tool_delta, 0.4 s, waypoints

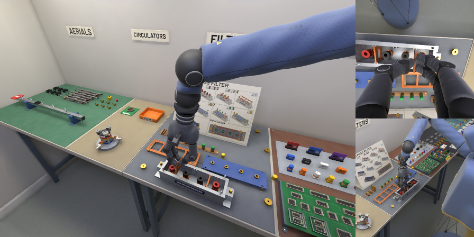R 7 472 404, -8 99 -8, -91 -5 41, 0, tips 0 -11 176, 15 11 178, -15 10 178. Camera 577, 0 57 82, 100 0 0

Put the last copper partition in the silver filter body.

R503500504500489500500t500508497i500495498m500493497
